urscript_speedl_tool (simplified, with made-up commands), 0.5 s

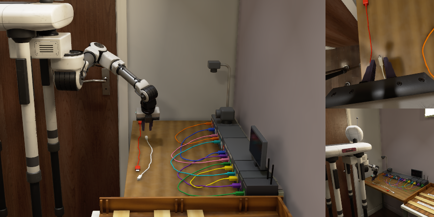R -74 668 1923, -6 90 43, 99 0 14, 24. Base. Camera 728, 0 28 96, 100 -1 0

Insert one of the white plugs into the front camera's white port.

speedl(in_tool([-0.041, -0.001, 0.074, 0.01, 0.00, -0.02]), a=5)
rq_move(199)
set_base([0.000, 0.000, 0.000])
